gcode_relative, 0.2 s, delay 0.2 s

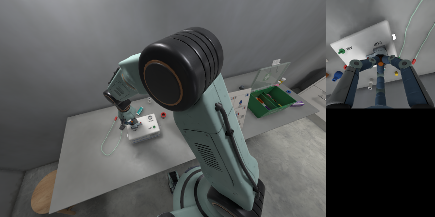R 379 318 147, 1 -2 -100, 68 73 -1, 8, tips 0 -11 146, 11 6 146, -10 6 146. Base. Camera 42 196 730, 56 -11 -82, -20 -98 0

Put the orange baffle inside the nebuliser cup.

G91 G1 X0.0 Y0.0 Z0.0 A0.0 B0.0 C0.0 S12.2
M100 (thumb) 0.0 -5.3 0.7
M100 (index) 4.8 2.7 0.6
M100 (middle) -5.2 2.6 0.7
